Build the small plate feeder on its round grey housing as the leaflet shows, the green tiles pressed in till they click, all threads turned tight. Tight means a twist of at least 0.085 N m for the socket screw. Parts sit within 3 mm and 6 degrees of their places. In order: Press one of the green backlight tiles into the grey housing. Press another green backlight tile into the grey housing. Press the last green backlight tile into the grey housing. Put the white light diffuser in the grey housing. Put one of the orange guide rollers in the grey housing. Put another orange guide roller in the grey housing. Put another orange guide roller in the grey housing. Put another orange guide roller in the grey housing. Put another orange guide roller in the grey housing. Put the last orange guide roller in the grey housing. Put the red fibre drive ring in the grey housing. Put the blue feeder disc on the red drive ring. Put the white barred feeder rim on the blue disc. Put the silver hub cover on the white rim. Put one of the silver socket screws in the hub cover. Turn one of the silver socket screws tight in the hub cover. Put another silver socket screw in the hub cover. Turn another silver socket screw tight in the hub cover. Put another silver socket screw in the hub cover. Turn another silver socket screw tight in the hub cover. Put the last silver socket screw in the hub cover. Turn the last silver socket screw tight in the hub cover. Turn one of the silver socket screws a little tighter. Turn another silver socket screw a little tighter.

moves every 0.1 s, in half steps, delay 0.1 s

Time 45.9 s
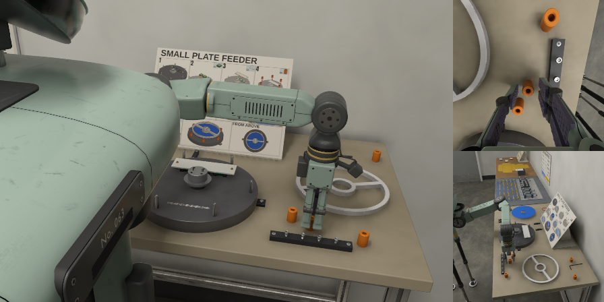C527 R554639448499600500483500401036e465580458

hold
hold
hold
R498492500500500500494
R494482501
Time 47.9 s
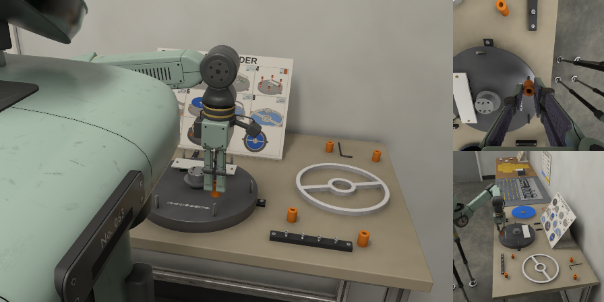C527 R500619447499600500483500401020e411574450

hold
hold
hold
R500506500
R500512500
R502518500
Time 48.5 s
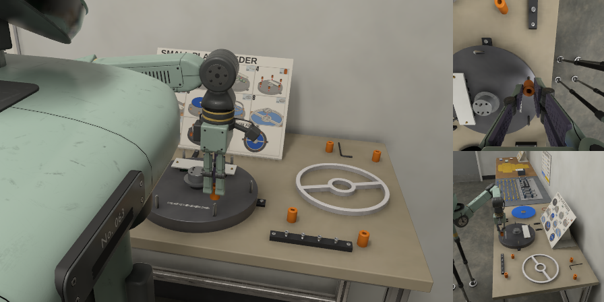C527 R500620447500600500483500401020e411575450

R502522500
R500528500
R500532500
R500532500
R500528500
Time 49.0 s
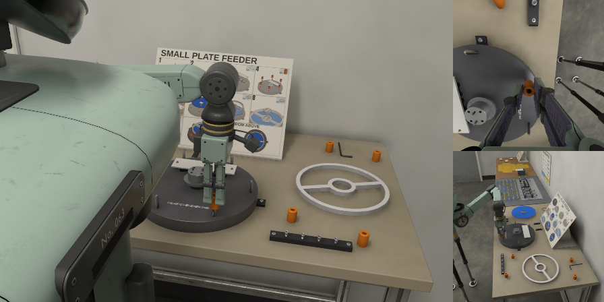C527 R500628447500600500483500401020e411578451

R500522500
R500512500
hold
hold
R500502500500500500514
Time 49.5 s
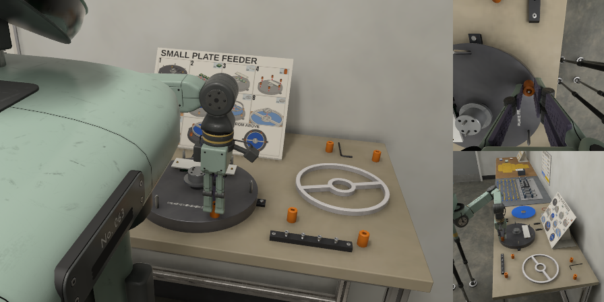C527 R500632447500600500483500401020e410579452

hold
hold
hold
hold
hold
R500494500
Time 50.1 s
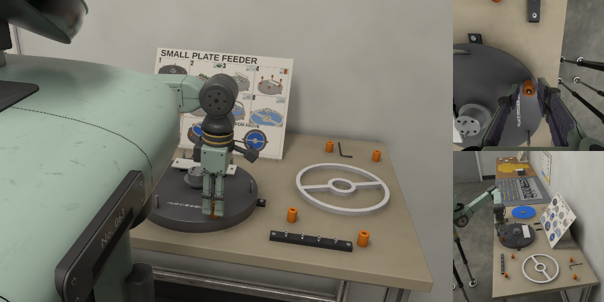C527 R500632447500600500483500401034e410580452

R500482500
R513468499
R532454495
R562452490
R592460485
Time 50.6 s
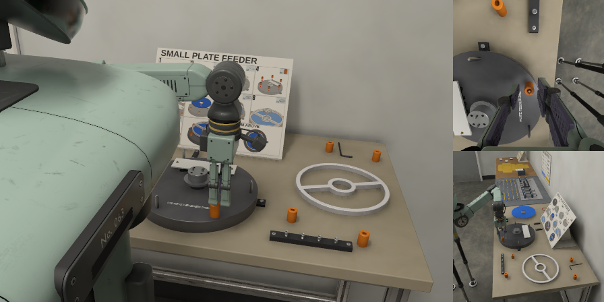C527 R507623446500600500483500401034e418574453

R613474482
R624488480e630508523
R628500481500500498503e635526520
R628510481e629516504
R626516479e624506490
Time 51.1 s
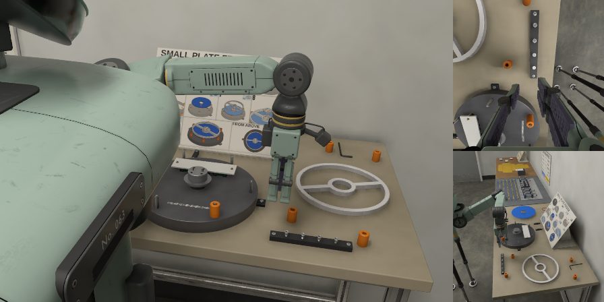C527 R537620442499600499483499401035e446573457

R628520479
R628524481
R625526482
R608530485
R581536486
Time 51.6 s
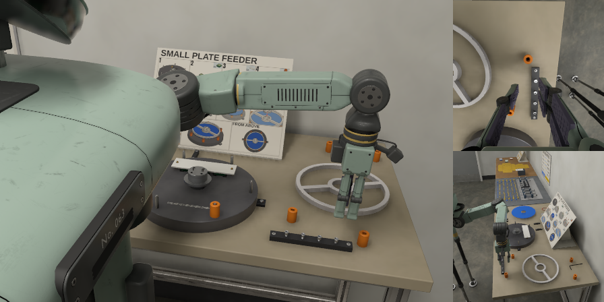C527 R573626437499600499483499401037e485577449

R551536494
R521528499
R504518501
hold
hold
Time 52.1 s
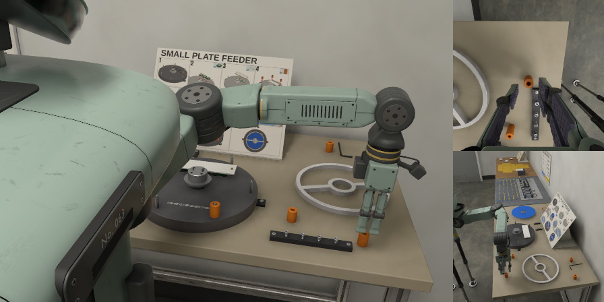C527 R580632436500600500483500401037e491581448

hold
R502510500500498500500
R502520499
R502528499
R502530499
R500524500
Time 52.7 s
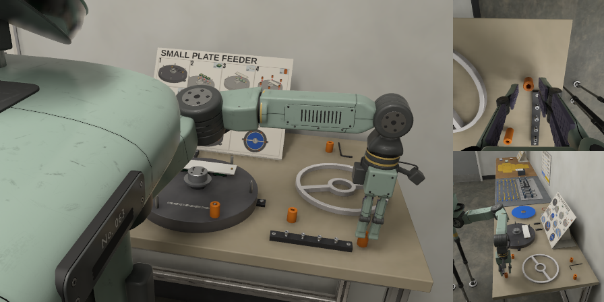C527 R580636436500600500484500401037e491583448

R500516500500500500479
hold
R500502500
hold
hold
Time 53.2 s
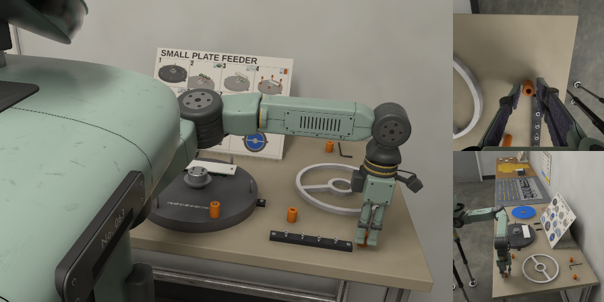C527 R580639436500600500484500401026e491584449

hold
hold
R498492500500500500494
R494480501
R479458503
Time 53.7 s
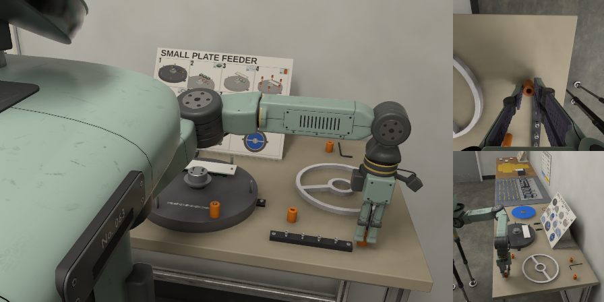C527 R580638436500600500484500401021e491584449

R459440507
R434426511
R414424515
R399434517
R391450519
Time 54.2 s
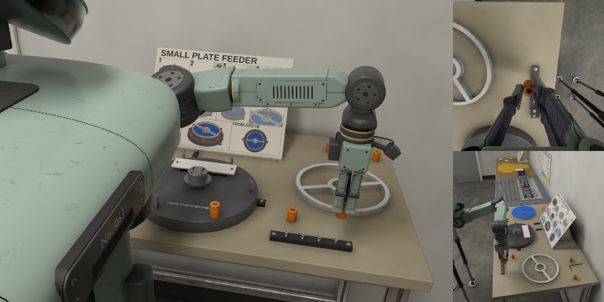C527 R561619439501600501484501401020e472573453

R384470520
R380484521
R376496520
R374500521
R376500522e381520501
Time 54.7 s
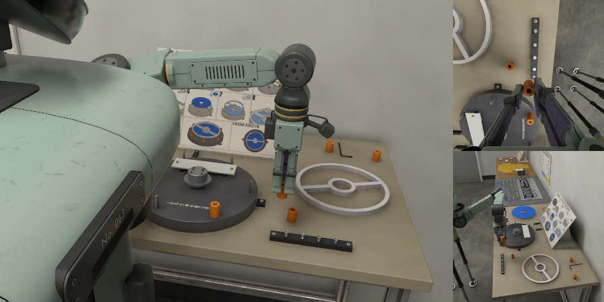C527 R532615443501600501484501401020e447571456

R378500520e384526493
R376502522
R376500522
R378500520e384518460
R376502520e380504441
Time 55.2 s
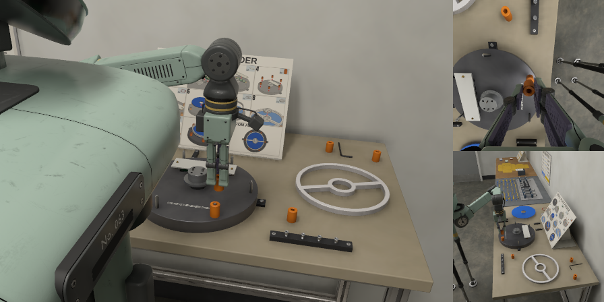C527 R498615448501600500484501401020e414578452

R380502519e387500430
R384504520e395498422
R410512516e423506436
R438520510e448504451
R470522507e471492466
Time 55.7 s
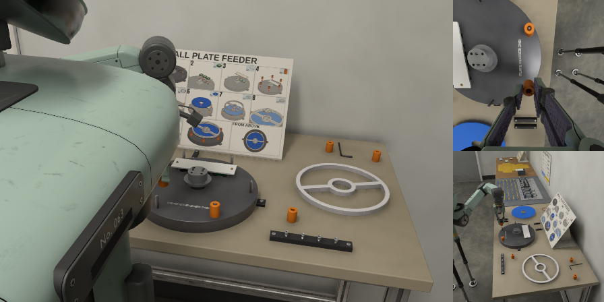C527 R470617452501600500484500401020e386579434

R489518504e488486481
R498510500e496492493
Re499498498
hold
hold
R500506500
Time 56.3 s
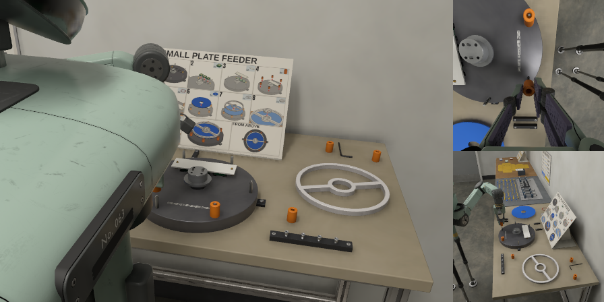C527 R467620453500600500484500401020e382578429

R502512500
R501518502
R500524500
R500528500
R500530500
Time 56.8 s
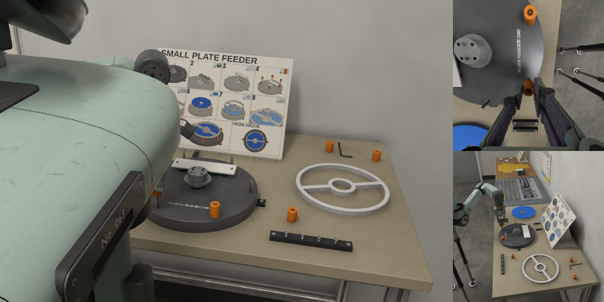C527 R467624453500600500484500401020e382579430

R500532500
R500530500
R500520500
R500510500
hold
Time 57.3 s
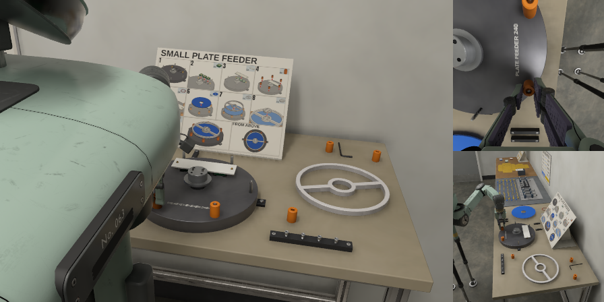C527 R467632453500600500484500401020e381583430

R500502500
hold
hold
R500502500500500500514
hold
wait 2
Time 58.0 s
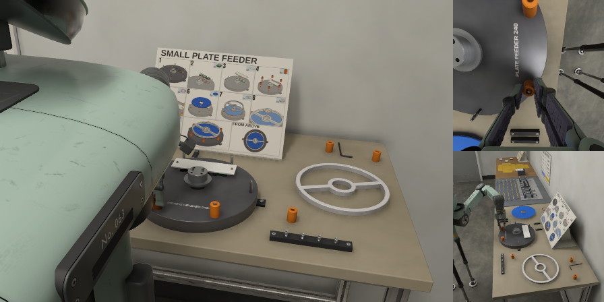C527 R467632453500600500484500401026e381583430

hold
hold
R500494500
R500484500
R510466500
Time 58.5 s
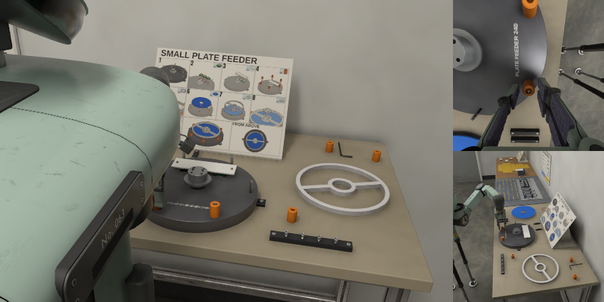C527 R467631453500600500484500401035e381583430

R529448501
R555440501
R586442502
R606460503
R619480501e609486567
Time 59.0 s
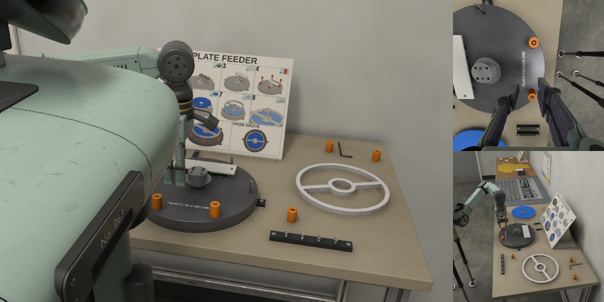C527 R485617453500600500484500401035e397571440

R627498501500502498503e619504569
R627512503e619500555
R627520503e621504545
R625526501e623528544
R623534502e621534535
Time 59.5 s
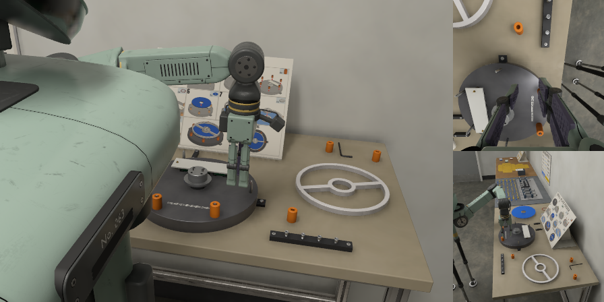C527 R519619454500600500483500401038e430573455

R621538502
R604540502
R578542502
R549540501
R522530501
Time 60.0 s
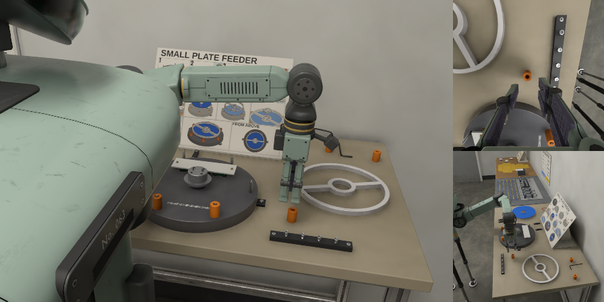C527 R543629455500600500483500401038e452577458

R503518503
hold
hold
hold
R500510500
R502520499
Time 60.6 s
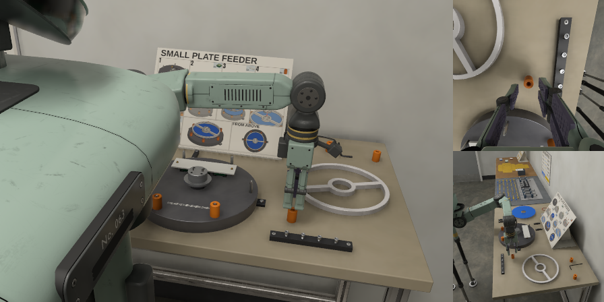C527 R544632455500600500483500401038e454580459

R502530499500498502500
R500532500
R500526500
R500516500500500500478
hold
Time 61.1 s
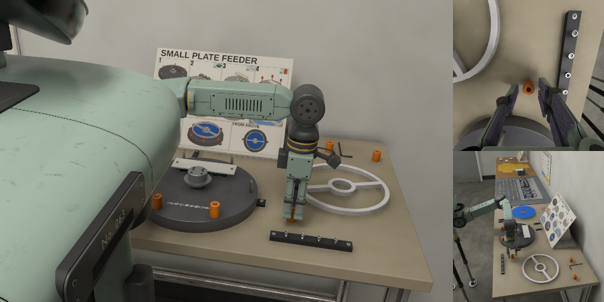C527 R545639455500600500484500401038e455582460

hold
hold
hold
hold
R500498500498500500494
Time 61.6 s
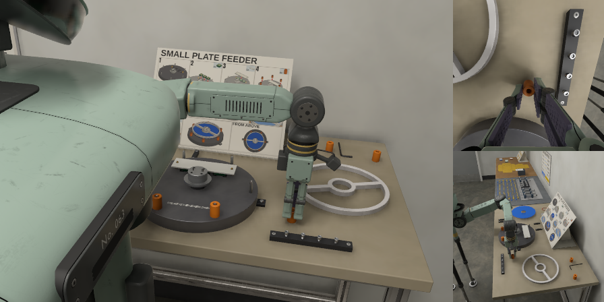C527 R545639455500600500484500401020e455583460

R498492501
R495480503
R485458511
R473438520502500500500
R457424535
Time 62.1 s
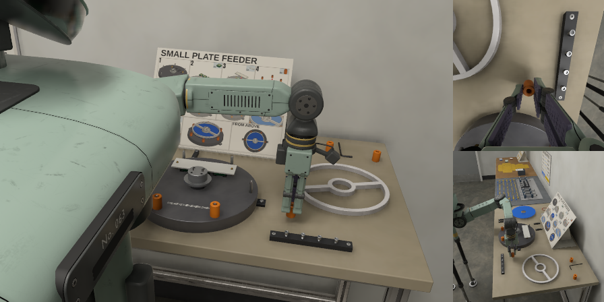C527 R543635456500600499484499401020e453581460

R442418546
R430434553
R427458555500502500500
R440490545
R457512535
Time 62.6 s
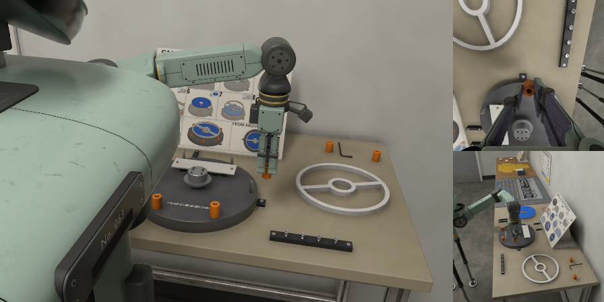C527 R525616469501600500483500401020e436575457

R477520519
R493516504
R500510500
hold
hold
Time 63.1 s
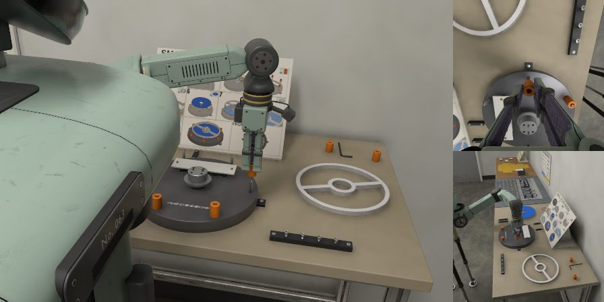C527 R521620473500600500483500401020e433576457

hold
R500506498
R502514499
R502520500
R500522500
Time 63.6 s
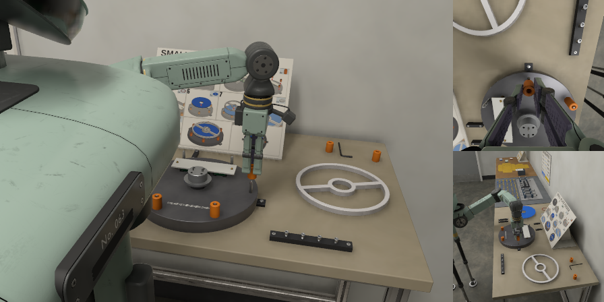C527 R521622473500600500483500401020e433577458

R500526500
R500530500
R500532500
R500530500
R500522500
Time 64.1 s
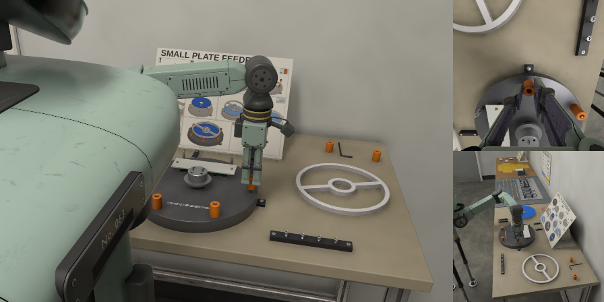C527 R521630473500600500483500401020e433580459

R500510500
R500504500
hold
hold
R500500500500500500514
hold
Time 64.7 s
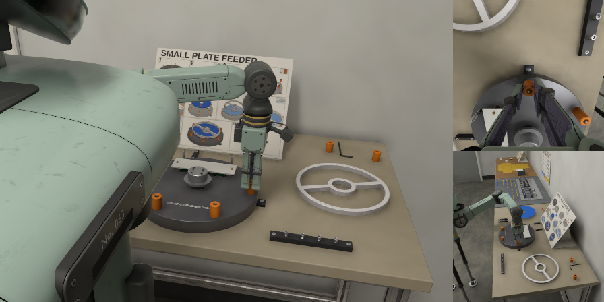C527 R521632473500600500483500401021e432582459

hold
hold
hold
hold
R500496500
R500490500
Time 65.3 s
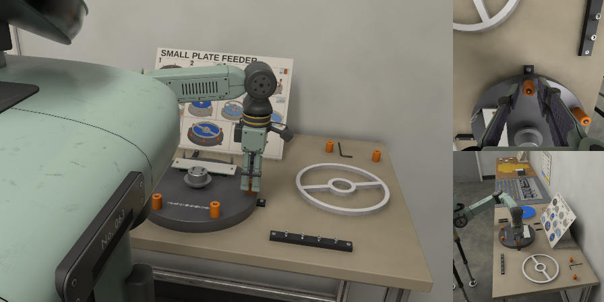C527 R521632473500600500483500401034e432582459

R506478499
R514466501
R532462505
R553468512
R560482523
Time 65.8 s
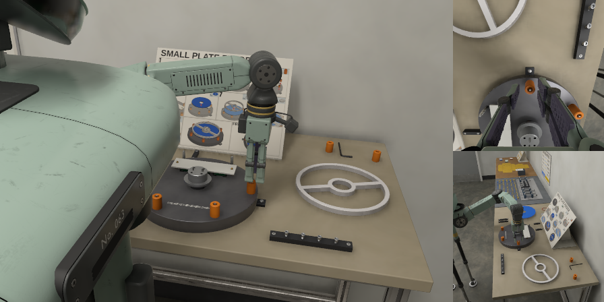C527 R524625473500600500483500401034e436579459

R553498535
R534510539
R514514534
R503510523
hold
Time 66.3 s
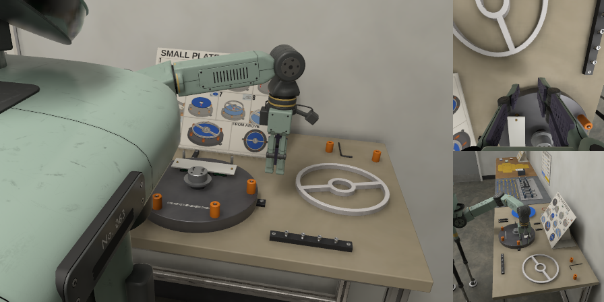C527 R536625482500600499483499401034e450579459

hold
hold
B502499500
B505495500
B508489500
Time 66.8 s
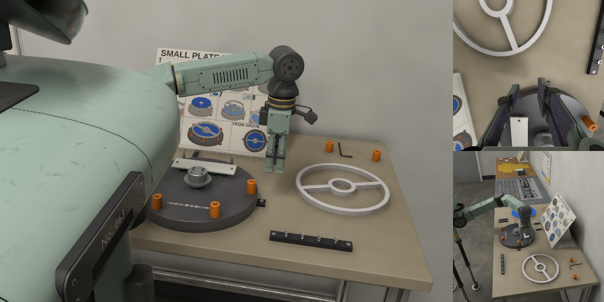C527 R536625483500600500483500401034e450580460

B512482500
B517477500
B521472500
B524467500
B526464500
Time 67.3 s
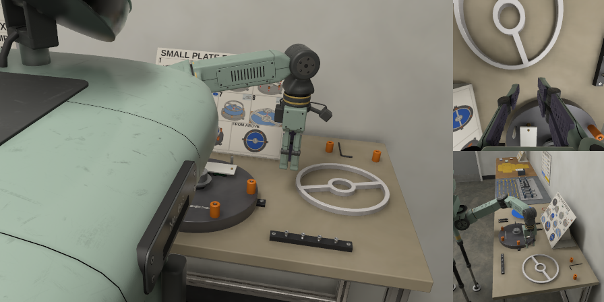C527 R547625489500600500483500401034e461580466

B528461500
B529460500
B530460500
B530460500
B529460500
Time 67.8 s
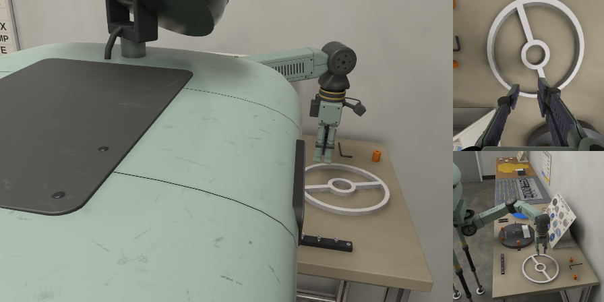C527 R573625502500600500483500401034e489580480

B528461500
B526464500
B524468500
B521472500
B517476500
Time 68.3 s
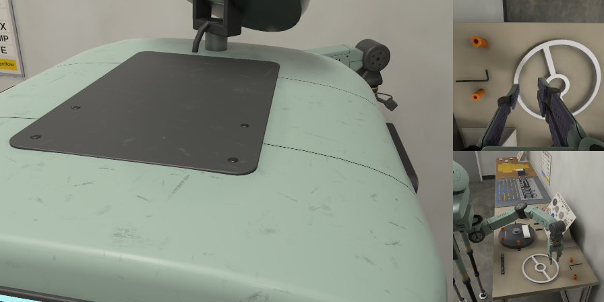C527 R593625512500600500483500401034e507580489

B513482500
B509488500
hold
hold
hold
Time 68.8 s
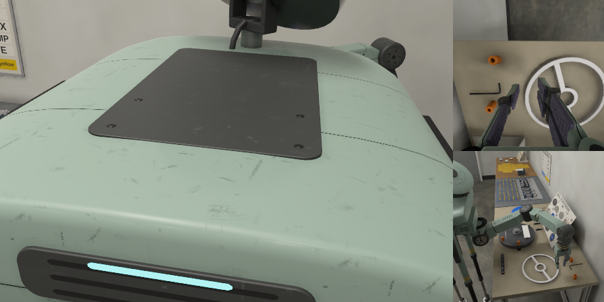C527 R603625517500600500483500401034e516580493

hold
hold
R513500515500488500500
R528500531500474500503
R550506557500454500500
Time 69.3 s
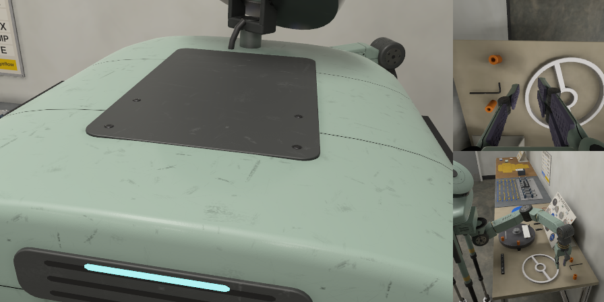C527 R603625518500600500486500401034e517580493

R564510575500440500504
R560520568500444500500
R544528549502458500500
R524526528504476499500
R510520511
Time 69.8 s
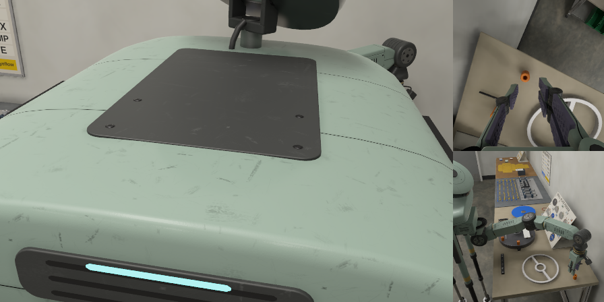C527 R617629534500600498531499405039e540584490

R501512504
hold
R500500500500500500500
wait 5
R500500498
hold
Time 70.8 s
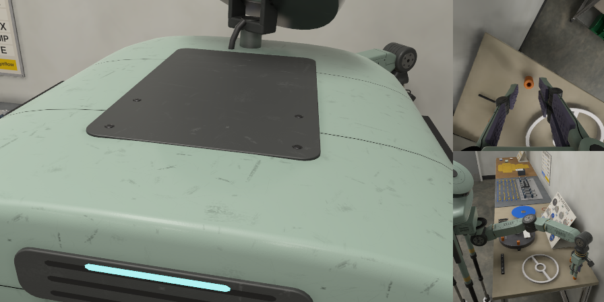C527 R618632535500600500535500406039e541585491

hold
hold
R500510500
R500520500
R500528500
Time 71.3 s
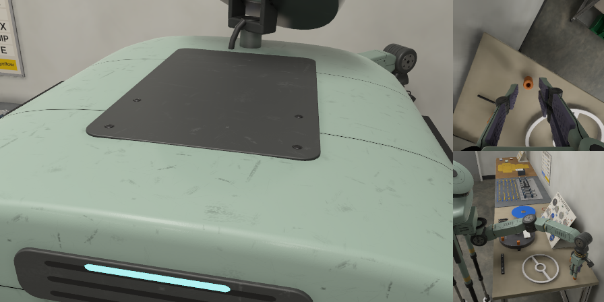C527 R618634535500600500534500406039e540586491

R500530500
R500524500
R500516500500500500477
R500508500
hold
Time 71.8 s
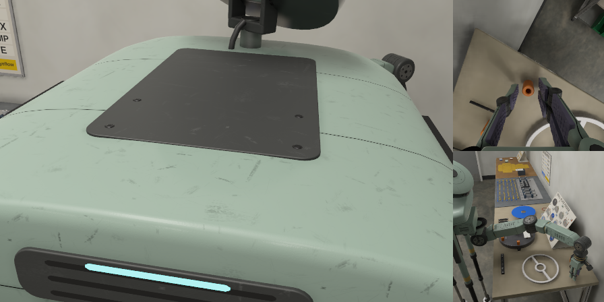C527 R618640535500600500535500406031e539588492

hold
hold
hold
R500498500
R498492500500500500494
R492482498500498500500
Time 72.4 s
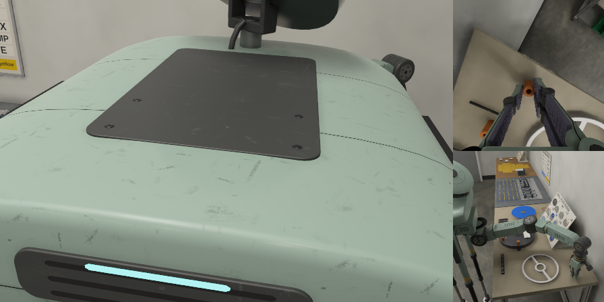C527 R618640535500600500535500406020e539588492

R475466494500492500500
R453452489500484500500
R428442481500478500500
R409438474498472500500
R400440472498470500500
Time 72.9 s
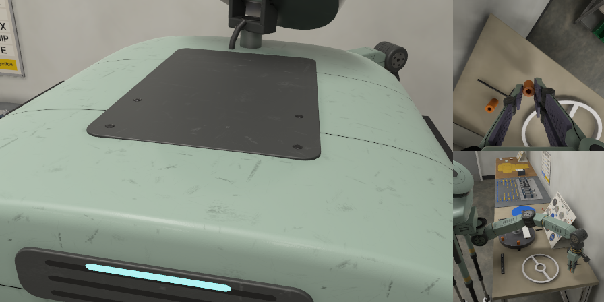C527 R608629532500600501545501410020e527581493

R396446471498468501500
R394454471498466501500
R388458471498464501500
R388470471496466501500
R384480468496464501500e391486464
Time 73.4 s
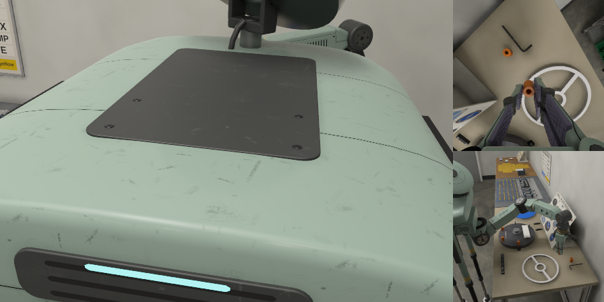C527 R577614523500600501572500431020e492569486

R385490467498464501500e394512469
R380496468498462501500e392518462
R382502470498462501500e397510451
R384504468498464501500
R384506468498464501500
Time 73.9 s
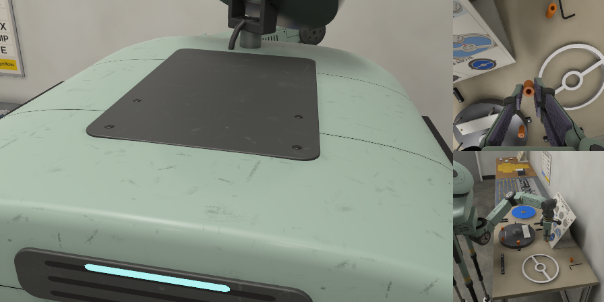C527 R545613514500600501591500459020e463571473

R382508470498464501500
R386510471498464500500
R394512471498466500500
R419520477498474501500
R446526485500482502500
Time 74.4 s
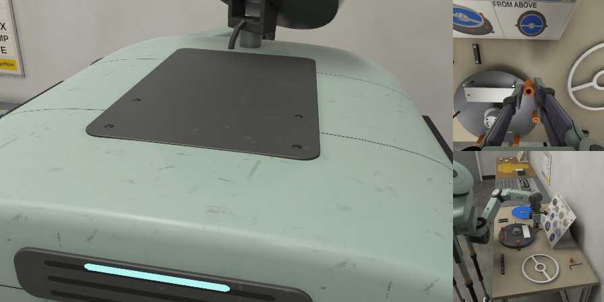C527 R515615505501600500600499490020e442574452

R473524494
R488518497
hold
R500504502
hold
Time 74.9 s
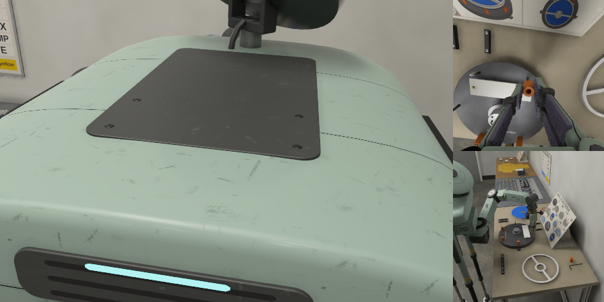C527 R510620504500600500600500496020e440576449

hold
R498504500
R496512499
R496518499
R499522498
